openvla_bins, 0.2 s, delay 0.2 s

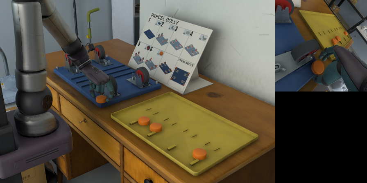R -146 19 1352, 0 90 44, 91 18 -37, 54, tips 15 12 125, 24 81 126, 6 81 125, -10 41 60, -22 40 54. Base. Camera 661, 0 -90 -44

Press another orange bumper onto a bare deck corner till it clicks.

134 117 115 128 126 127 139 128 128 128 128 128 128 128 128 128 128 127 131 128 128 129 128 128 128
